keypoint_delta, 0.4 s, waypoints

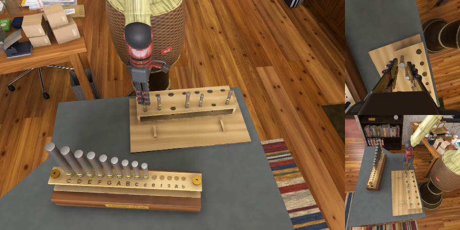R -88 716 602, 0 100 0, 16 0 99, 29. Camera 860, 2 81 59, 100 -2 0

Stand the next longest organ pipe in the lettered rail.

R501501499504499529495500472
